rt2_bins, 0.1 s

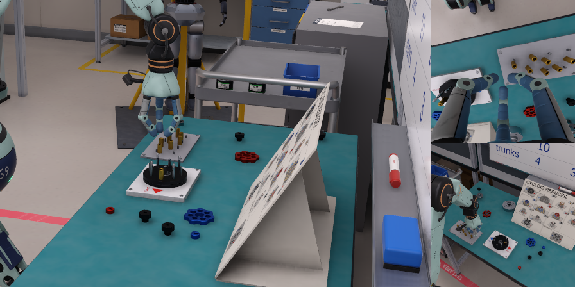R 385 182 78, 1 0 -100, 59 81 0, 20, tips 0 -18 147, 15 9 147, -15 9 147. Base. Camera 957 -1376 656, -25 90 -34, 96 28 5

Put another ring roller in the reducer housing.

0 126 133 123 128 128 132 220 128 128 128 128 128 128 128 128 128 128 128 128
